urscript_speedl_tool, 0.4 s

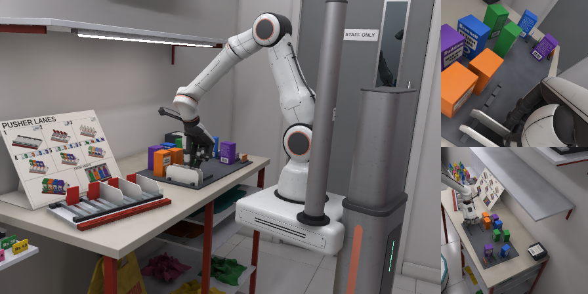R -97 451 1593, -10 98 -18, 47 21 86, 1, tips 21 54 178, 34 76 179, 10 76 179, -14 57 93, -30 55 84. Base. Camera 513, 1 22 98, 100 -5 0

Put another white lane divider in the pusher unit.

speedl(in_tool([0.001, -0.002, -0.015, 0.00, 0.00, 0.00]), a=5)
rq_move(255)
set_thumb([0.005, 0.037, -0.016])
set_index([-0.006, -0.014, -0.009])
set_middle([-0.002, -0.014, -0.011])
set_ring([0.000, -0.001, -0.012])
set_little([0.001, 0.003, -0.012])
set_base([0.000, 0.000, 0.000])
